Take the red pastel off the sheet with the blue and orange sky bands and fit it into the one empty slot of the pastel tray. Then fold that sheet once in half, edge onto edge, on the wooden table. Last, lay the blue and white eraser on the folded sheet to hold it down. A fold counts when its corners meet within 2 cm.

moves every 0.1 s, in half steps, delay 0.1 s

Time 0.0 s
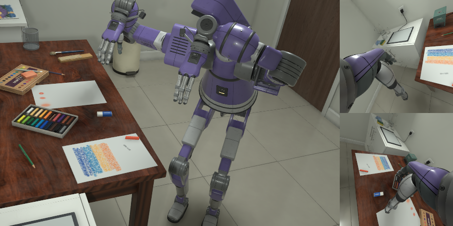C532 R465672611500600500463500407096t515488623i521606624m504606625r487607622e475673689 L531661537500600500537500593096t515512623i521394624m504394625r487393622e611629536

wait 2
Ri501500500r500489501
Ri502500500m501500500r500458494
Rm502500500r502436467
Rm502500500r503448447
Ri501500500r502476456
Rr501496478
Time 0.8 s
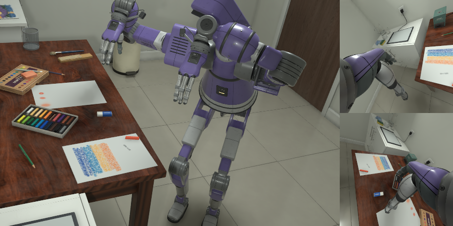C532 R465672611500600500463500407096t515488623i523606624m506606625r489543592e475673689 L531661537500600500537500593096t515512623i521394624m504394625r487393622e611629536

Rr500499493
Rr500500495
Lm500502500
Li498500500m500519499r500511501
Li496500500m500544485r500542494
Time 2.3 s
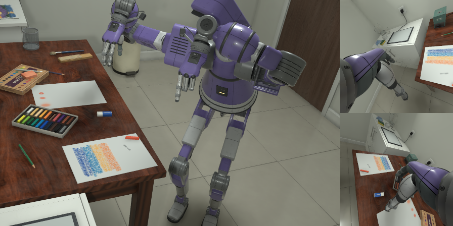C532 R466673610500600500465500406090t515493624i524596626m506601625r490540566e475673689 L531660537500600500537500593072t515512623i516395624m506456574r490460566e611629536

R529554445500486497500t500513500i500489500m500488500
R530556441500484497500t500513500i500488500m500488500
R530554441499484499500t500513500i500487500m500488500
R531556442499484499500t500511500i500488500m500488500
R530556443499484499500t500510500i500488500m500488500
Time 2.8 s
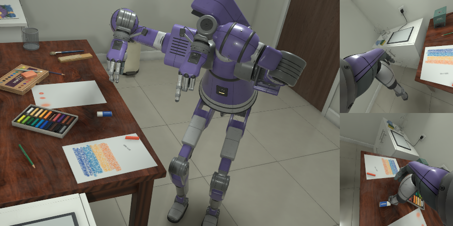C532 R472685598502600501476501403056t515511624i524580625m506583625r490540566e473672686 L531660537500600500537500593072t515512623i516395624m506456574r490460566e611629536

R530556443499484499500t500509500i500495500m500488500
R530556441499484499500t500508500i500495500m500495500
R529554442499484499500t500503500i500498500m500496500
R530554441499484499500i500499500m500499500
R530554443499484499500t500504499i500497499m500495499r500500499
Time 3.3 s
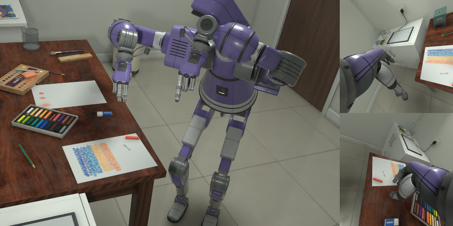C532 R481701581503600501491501400027t515526624i524567625m506568625r490540566e467669677 L531660537500600500537500593072t515512623i516395624m506456574r490460566e611629536

R529554442499484499500t500502500i500499500m500499500
R527554444499486499500t500504499i500498499m500498499
R526548451499488499500t500500501i500501500m500502500
R522538461499490499500t500499500r500500501
R512524475499492499500
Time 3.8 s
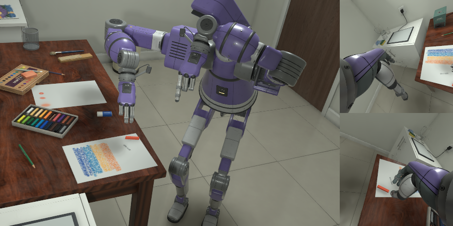C532 R488714567504600501504501400022t515529624i524565625m506565625r490540566e461665662 L531661537500600500537500593072t515512623i516395624m506456574r490460566e611629536

R505510488
hold
hold
R500502500
R500516500
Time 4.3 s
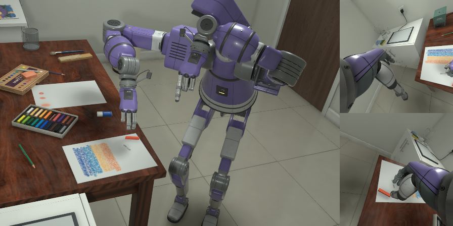C532 R490717564505600500508500400025t515527624i524566625m506567625r490540566e460665658 L531660537500600500537500593072t515512623i516395624m506456574r490460566e611629536

R499532501
R499542501
R500546500
R500538500499500501500
R501530501
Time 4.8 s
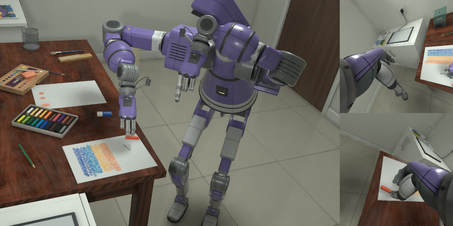C532 R490725564505600500508500400025t515527624i524566625m506567625r490540566e459666658 L531660537500600500537500593072t515512623i516395624m506456574r490460566e611629536

R501522501
R500522500
R497522500
R500520500
hold
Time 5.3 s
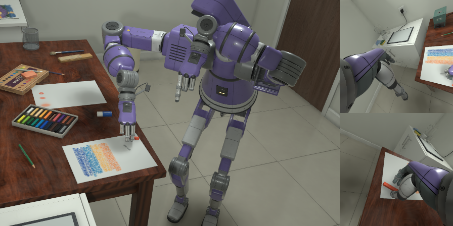C532 R490732564504600500508500400025t515527624i524566625m506567625r490540566e459667657 L531661537500600500537500593072t515512623i516395624m506456574r490460566e611629536

R500504500
Rt500503500m500499500r500500499
Rt501507499i500498500m500497500r500500497
Rt501511498i499496500m500496499
R500502500i499496499r500500497
Rt500505499m500497499r500500497
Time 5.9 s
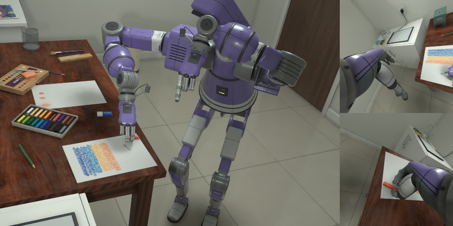C532 R490733564504600500508499400018t515531623i523564625m506565625r490540564e459667656 L531660537500600500537500593072t515512623i516395624m506456574r490460566e611629536

Rt500502500i500498500m500498500r500500497
Rt500504499i500498500m500497499r500500497
Rt499498502i501500501m500498501r500500505
Rt499498502i501498501m500498501
Rt499493502
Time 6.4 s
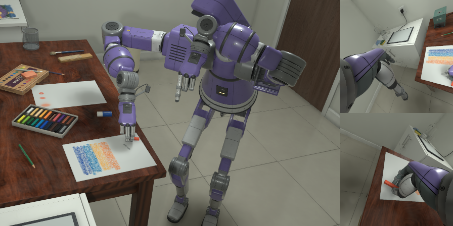C532 R490733564504600500508499400009t515537623i523561625m506561624r490540563e459667656 L531660537500600500537500593072t515512623i516395624m506456574r490460566e611629536

Ri500496500m500497501
Ri500495500m500496501
Ri500495500m500496500
Ri500495500m500495500
Ri500495500m500495500
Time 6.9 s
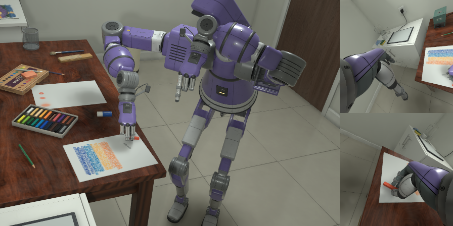C532 R490733564504600500508499400009t515532624i524555626m506556625r490540566e459667656 L531660537500600500537500593072t515512623i516395624m506456574r490460566e611629536

Ri500495500
Ri500494499m500495500
Ri500499500m500495500
Rt500506499i499497499m500499499
Rt501511498i498496499m500498498r500500498
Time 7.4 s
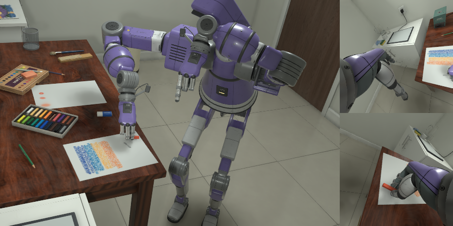C532 R490732564504600500508499400007t515528625i524551626m506550626r490540566e459667656 L531660537500600500537500593072t515512623i516395624m506456574r490460566e611629536

Rt501515496i498493497m500496497r500500497
R500502500t501516496
R500496500i498493498r500500497
R499488499t502516496m499494497r500500497
R499476499
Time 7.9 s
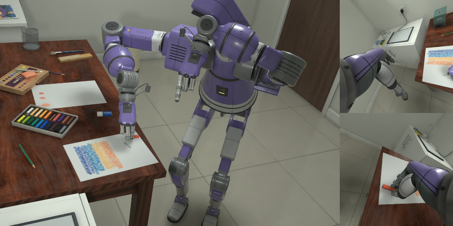C532 R490732564504600500508500400005t513530625i524548625m507552625r490540563e459667656 L531661537500600500537500593072t515512623i516395624m506456574r490460566e611629536

R500468500r500500497
R501466501
R500470500m500493496r500501497
R500482500t500509497m500493497r500501497
hold
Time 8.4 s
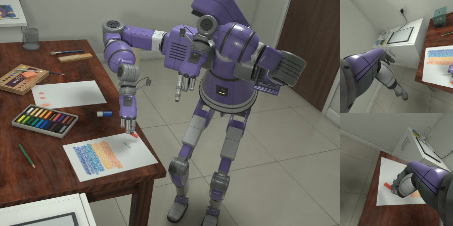C532 R490725564504600500508499400000t516537624i523546624m506551625r490541558e459666658 L531660537500600500537500593072t515512623i516395624m506456574r490460566e611629536

Rr500501498
R500500500t501509497i499496498
R500502500
R500510500
R500520500
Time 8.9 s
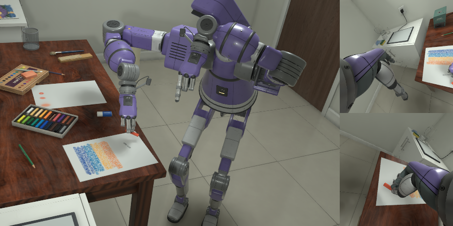C532 R490724564504600500508499400000t516537624i523546624m507551626r490542556e460666658 L531660537500600500537500593072t515512623i516395624m506456574r490460566e611629536

R500522500
R500520500
R500518500
R500516500
R500516500i499496499m499492496r500501500
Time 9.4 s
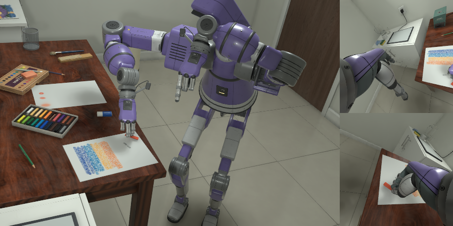C532 R490730564504600500508500400000t515537624i523546624m507551626r490542556e459666657 L531660537500600500537500593072t515512623i516395624m506456574r490460566e611629536

R500516500t501510497m499494497
R500512500t501505498i500501500m500501499r500500502
Rt500498500i501507501m500510501r500498506
Rt500492501i501515502m501513501r500498506
Rt500491501i501514501m500514501r500499506
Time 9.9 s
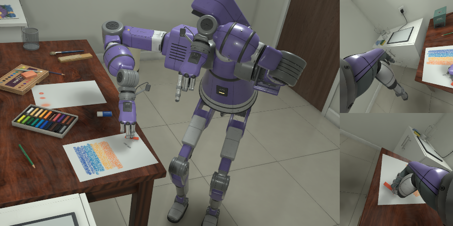C532 R490731564504600499508499400000t515537623i523549625m507553624r490541560e459666656 L531660537500600500537500593072t515512623i516395624m506456574r490460566e611629536

Rt500491501i501515500r500499505
Rt500494500i500508499
Rt500499500i499503500
Rt500501500r500500501
hold
hold
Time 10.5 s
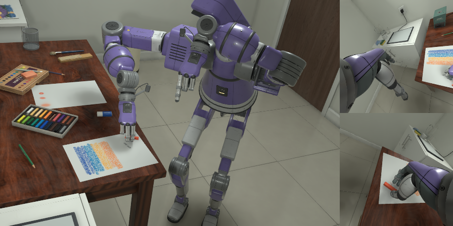C532 R490732564504600500508500400022t515528624i524565625m507564625r490540566e459667656 L531660537500600500537500593072t515512623i516395624m506456574r490460566e611629536

hold
R499500504502510504500
R500502508500518508500
R500502508500518508500
R500504506502514507500
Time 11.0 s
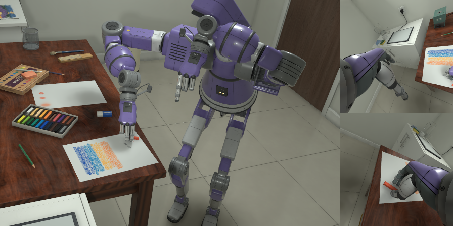C532 R490732565501600500502500400021t515529624i523564625m507564625r490540566e459667656 L531660537500600500537500593072t515512623i516395624m506456574r490460566e611629536

R500504503502508504500
hold
R499502501
Rt500502500i501498500m500498500
Rt500504500i501495500m500495500
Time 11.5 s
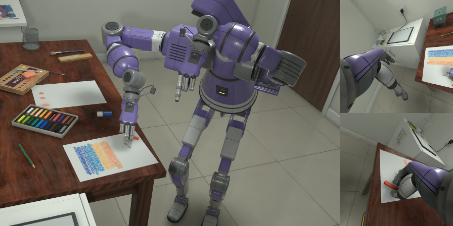C532 R489733566498600500495500400021t515529624i523564625m507564625r490540566e459667656 L531660537500600500537500593072t515512623i516395624m506456574r490460566e611629536

Rt500504500i500495500
Rt500504500i500495500m500495500
Rt500504500i500495500m500495500
R500502500i500495500m500495500
Rt500504500i500494500m500495500
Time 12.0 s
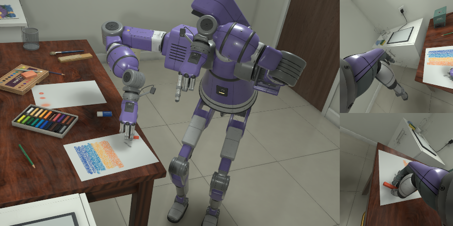C532 R489732566498600500495500400011t515533624i524559625m507559625r490540566e459667656 L531661537500600500537500593072t515512623i516395624m506456574r490460566e611629536

Rt500499500m499500500
Rt500505499i499497499m499497499r500500499
Rt501510497i499495498m499495498r500500497
hold
Rm500495498r500500497
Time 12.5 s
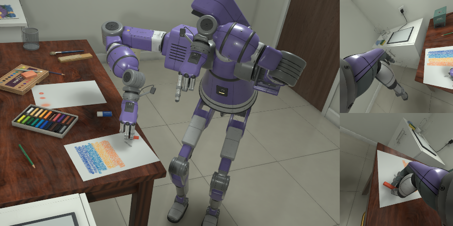C532 R489732566498600500495500400007t515534625i524555626m506556626r490540566e459667656 L531660537500600500537500593072t515512623i516395624m506456574r490460566e611629536

Rr500500497
hold
Rr500500497
R500500500
R500496500
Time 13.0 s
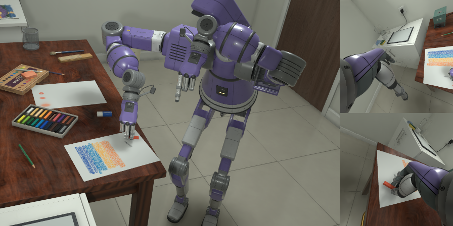C532 R489732566498600501495500400005t515534625i524554626m506555626r490540560e459667656 L531660537500600500537500593072t515512623i516395624m506456574r490460566e611629536

R500488500r500501498
R500476500
R500468500
R500466500r500502499
R500470500
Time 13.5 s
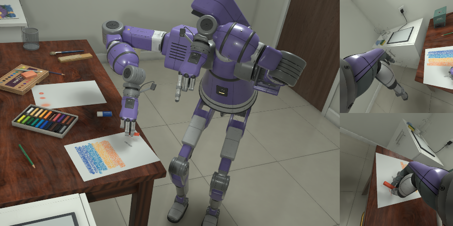C532 R489728566498600501495501400005t515534625i524554626m506555626r490541558e459666657 L531660537500600500537500593072t515512623i516395624m506456574r490460566e611629536

R500480500
hold
hold
hold
R486492503499512501500
R471482508497526503500
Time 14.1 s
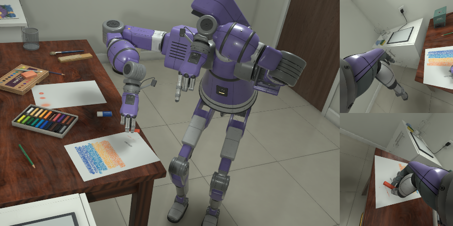C532 R489724566498600501495501400005t515534625i524554626m506555626r490543557e459665658 L531661537500600500537500593072t515512623i516395624m506456574r490460566e611629536

R459476512496534504500
R455478513497538506500
R450482514497538506500
R445486515497540506500
R441490517500538506500
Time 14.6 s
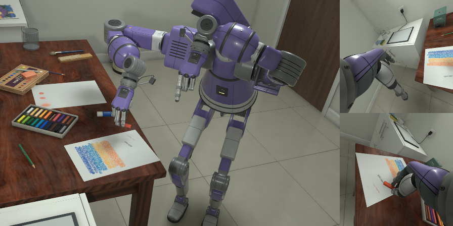C532 R481720568495600499471498404005t515534625i524554626m506555626r490543557e461666662 L531660537500600500537500593072t515512623i516395624m506456574r490460566e611629536

R438496517500538506500
R436500517499540507500
R436500517499540507500
R438500517500538506500
R437500518500538506500
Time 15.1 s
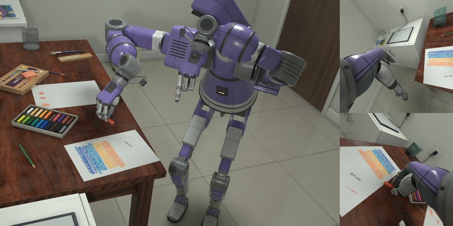C532 R463718573490599501438494422005t515534625i524554626m506555626r490543557e461667664 L531661537500600500537500593072t515512623i516395624m506456574r490460566e611629536

R437500518500538506500
R438500517500538508500
R437500515502540507500
R440500515502538507500
R441502514503538506500
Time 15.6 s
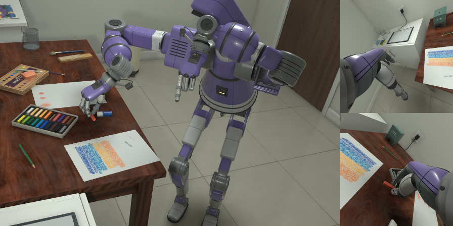C532 R447718578486599505415490448005t515534625i524554626m506555626r490543557e461666663 L531660537500600500537500593072t515512623i516395624m506456574r490460566e611629536

R443502515503538506500
R441500514503538506500
R443500515503538506500
R443500515503538506500
R443502515503538506500
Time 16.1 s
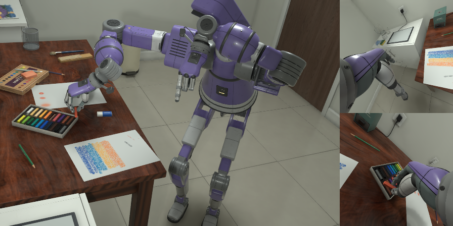C532 R433718581484598512404488475005t515534625i524554626m506555626r490543557e459664656 L531660537500600500537500593072t515512623i516395624m506456574r490460566e611629536

R441502514503540506500e494498462 Le500500500
R441502514505540507500
R447512514504536504500
R451520512503530506500
R461530510503524503500
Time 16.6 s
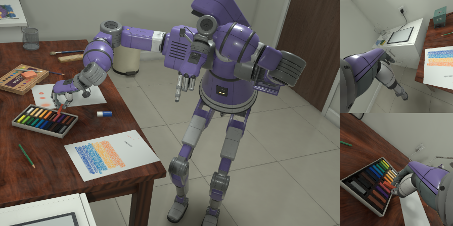C532 R418719586486597521402484512005t515534625i524554626m506555626r490543557e458663647 L531661537500600500537500593072t515512623i516395624m506456574r490460566e611629536

R475530507501514501500
R489522503501506501500
hold
hold
hold
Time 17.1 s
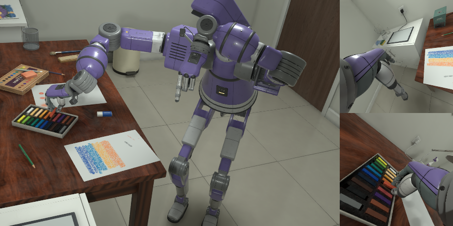C532 R412725588487596524404482523005t515534625i524554626m506555626r490543557e457664642 L531660537500600500537500593072t515512623i516395624m506456574r490460566e611629536

hold
R496506502
R492512503
R493516505
R497512500497500500500
R499510499497500497500
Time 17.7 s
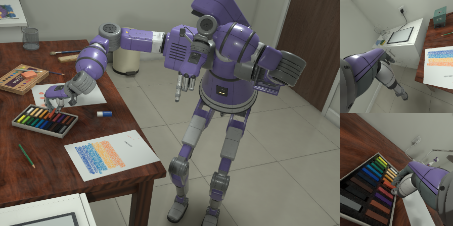C532 R411726588487596524404482523005t515534625i524554626m506555626r490543557e457664642 L531661537500600500537500593072t515512623i516395624m506456574r490460566e611629536

R499508499498498493500
R497504497497496489500
R494500495497496486500
R494498495496500483500
R494498495495504482500
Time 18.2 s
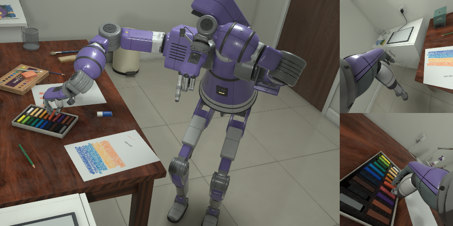C532 R410728587494597522403489522005t515534625i525555626m506555626r490543557e457664642 L531660537500600500537500593072t515512623i516395624m506456574r490460566e611629536

R496498496
R499498499498500496500t500507499i499497499m500497499
R501500499t500502500i500499500m500499500
Rt500499500i500501500m500501500
Ri500501500m500501500
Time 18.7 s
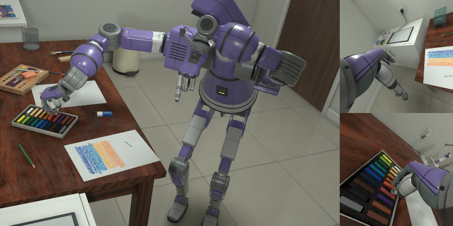C532 R410728587502598520403497523006t515534625i525555626m506555626r490543557e457663641 L531660537500600500537500593072t515512623i516395624m506456574r490460566e611629536

Rt500498499i500502499m500502499
Rt500498500i500503500m500503500
Rt500497500i500504500m500504500
Rt500498500i500505500m500504500r500499503
Rt500501500r500499505
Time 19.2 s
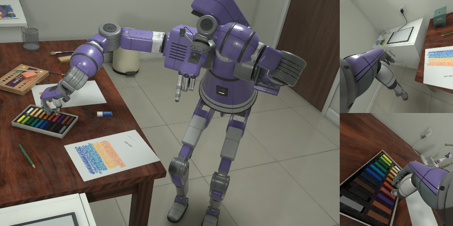C532 R410728586502598520403497523011t515532625i525558626m506558626r490543557e457663641 L531661537500600500537500593072t515512623i516395624m506456574r490460566e611629536

Ri499502500r500498506
R500498500i499500500r500499505
R500490500r500499504
R500476500
R500456500
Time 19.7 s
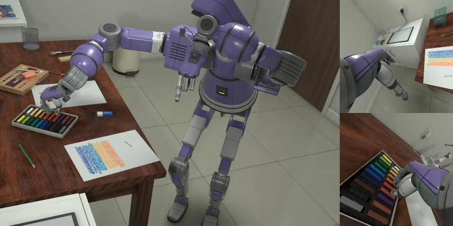C532 R410727586502598520403497523014t515532625i524561625m506561625r490541564e457663641 L531661537500600500537500593072t515512623i516395624m506456574r490460566e611629536

R499442501
R499442501
R500452500
R500472500r500500501
hold
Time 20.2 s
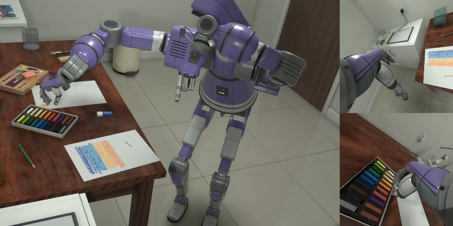C532 R410715587502598519403497523014t515532625i524561625m506561625r490540565e458660643 L531660537500600500537500593072t515512623i516395624m506456574r490460566e611629536

hold
R500500500
hold
R500492500e501490499 L500492500e500496500
R500478500e501470499 L501478501e499486501
R500462500e503446497 L500462503e499472504
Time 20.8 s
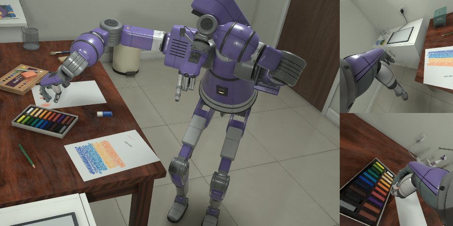C532 R410713587502598520403497523014t515532625i524561625m506561625r490540566e458660643 L531659537500600500537500593072t515512623i516395624m506456574r490460566e611629536

R500450500e506436497 L500450503e499464507
R500446500e506438497 L500448500e499462507
R500452500e506442497 L500452500e500462506
R500456500e506442497 L500456500499500501500e500460506
R500456500e504440496 L500454500e502458507
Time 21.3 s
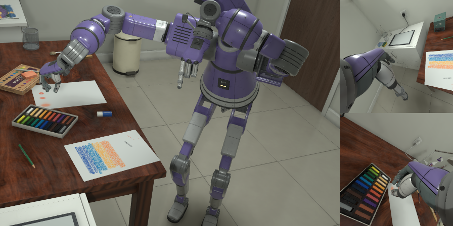C532 R410700587502598520403497523014t515532625i524561625m506561625r490540566e459645643 L531647537500600500537500593072t515512623i516395624m506456574r490460566e610620538

R500458500e506446497 L500458500e500460506
R501454499e506444497 L500456500e500458506
R501454499e507440495 L500456500e500458506
R500456500e507440495 L500456500e500458506
R500458500e505442494 L500458500e500460506
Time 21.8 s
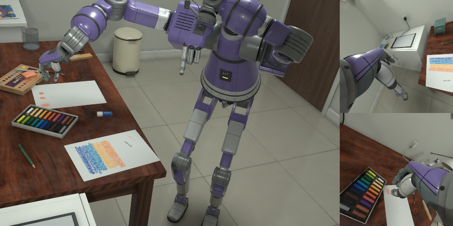C532 R410689586502598519403497523014t515532625i524561625m506561625r490540566e460630642 L531635537499600499537501593072t515512623i516395624m506456574r490460566e611609539

R499460499e507440493 L499460499e500458506
R500468500e507440490 L499468499501500499500e502462504
R500484500e505458491 L500484497e499478501
Re503482494 L500498497
R499502501
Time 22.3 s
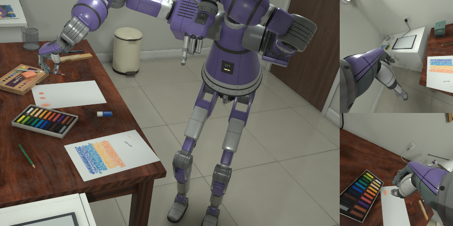C532 R410681586502598519403497523014t515532625i524561625m506561625r490540566e462616640 L531628537500600500537500593072t515512623i516395624m506456574r490460566e611600540

hold
hold
hold
Rt500499500i500502501m500499499
Rt500490502i500513503m499493494
Rt500474502i497528502m499482476
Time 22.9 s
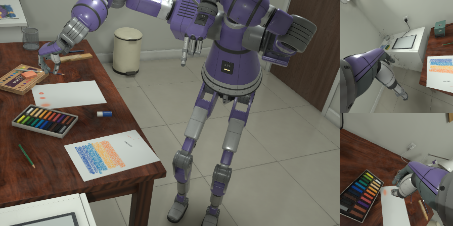C532 R410682587502598520403497523015t515532625i524562626m506561625r490540566e462616639 L531628537500600500537500593072t515512623i516395624m506456574r490460566e611601540

Rt500464500i494536499m500485461
Rt500465497i494531496m501492463
Ri494518496m501500474
Rm500500488
Rm500499494
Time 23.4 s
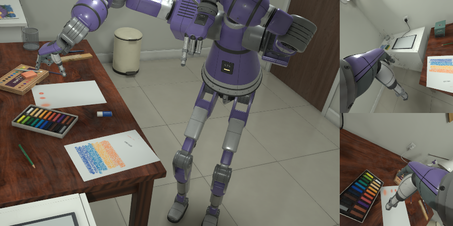C532 R410681587502598520403497523064t515494625i518601625m506544584r490540566e462616640 L531628537500600500537500593072t515512623i516395624m506456574r490460566e611600540

Rm500499497
hold
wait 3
L499502501501500501500
L497512503509496502500
L494526503519488506500e501508496
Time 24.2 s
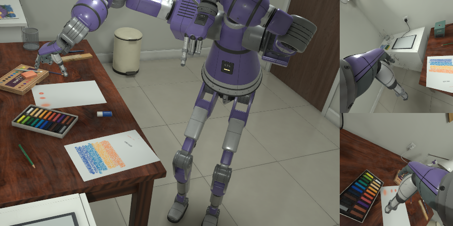C532 R410681587502598520403497523072t515488623i515605624m506543574r490540566e462616640 L531629537499600501537500593072t515512623i516395624m506456574r490460566e611601540

L490544505530480509500e504508496
L488558508542470511500e504514493
L485570511553458513500e504520490
L484576512563446514500e505524488
L481582512573434515500e509528487
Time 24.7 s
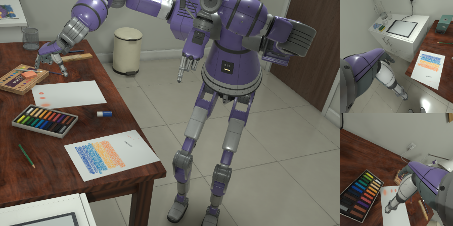C532 R410681587502598520403497523072t515488623i515605624m506543574r490540566e462616640 L528640540489595528518474595072t515512623i516394624m506456574r490460566e611604538

L479582511578420512500e511534485
L478578504584406509500e514536485
L476576494588394502500e512536487
L476576478590384496500e512538487
L479574464594376489500e512542487
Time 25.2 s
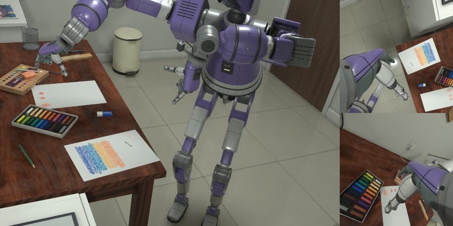C532 R410682587502598520403497523072t515488623i515605624m506543574r490540566e462616640 L521659543444558559466419548072t515512623i516394624m506456574r490460566e614612535

L485576448594372483500e519546485
L494576435593374479500e516542488
L502576426587380476500e518536492
L513580420584384474500e517534494
L521574421578392477500e517532494
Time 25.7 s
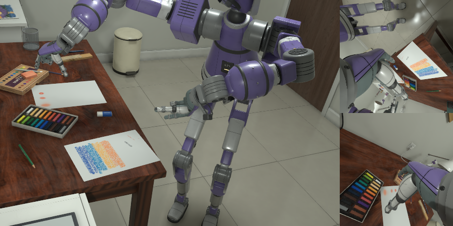C532 R410681587502598520403497523072t515488623i515605624m506543574r490540566e462616639 L517680525409541502471440425072t515512623i516394624m506456574r490460566e617623532

L528576422573400477500e515534495
L531568431563414482500e514528497
L530556441552428485500e514520499
L529548453541442488500e510516498
L523534466528458493500e507512498
